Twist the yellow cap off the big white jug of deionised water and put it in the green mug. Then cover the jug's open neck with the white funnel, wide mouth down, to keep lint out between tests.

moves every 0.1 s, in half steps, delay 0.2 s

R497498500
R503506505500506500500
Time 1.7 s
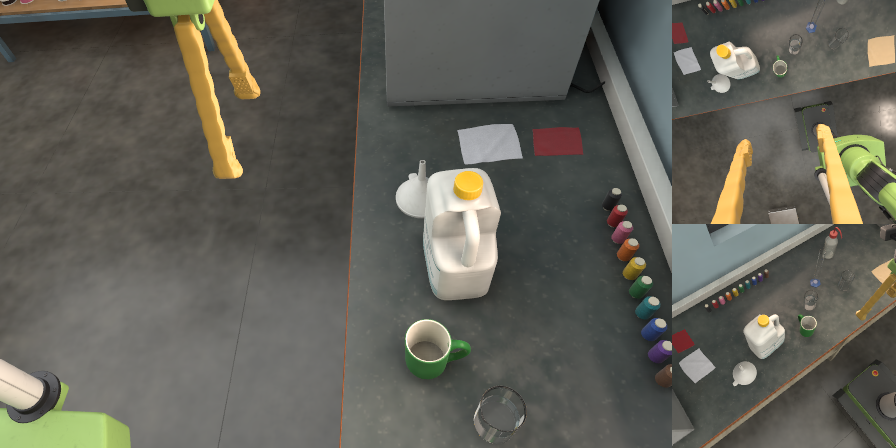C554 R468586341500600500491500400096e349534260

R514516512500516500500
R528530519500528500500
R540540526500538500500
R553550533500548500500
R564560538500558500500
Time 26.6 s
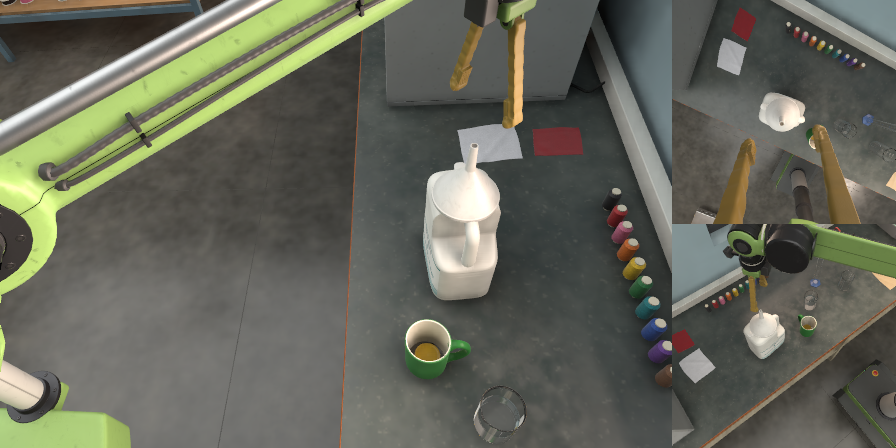C554 R541619382500600500554500416090e419561306

R498496501
hold
hold
hold
hold
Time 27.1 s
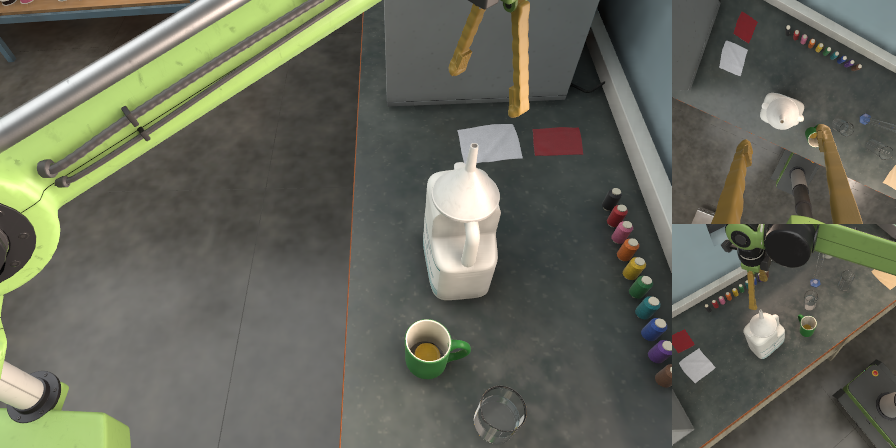C554 R541615382500600500554500416096e419561306

hold
hold
hold
hold
hold
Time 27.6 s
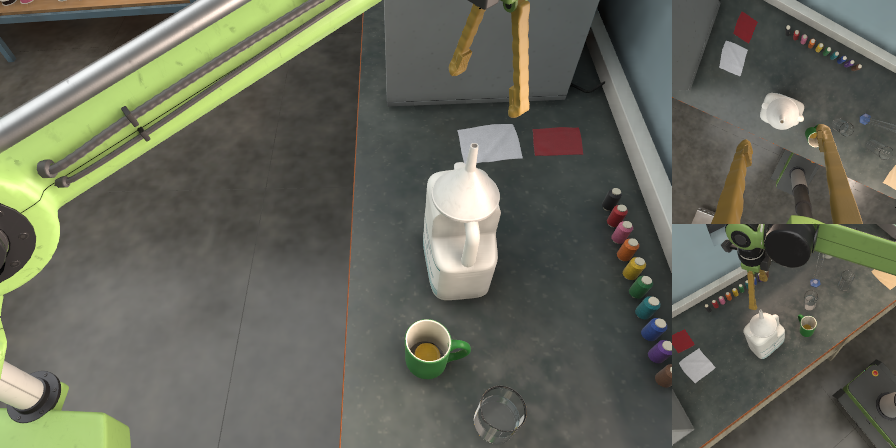C554 R541615382500600500554500416096e419561306

done
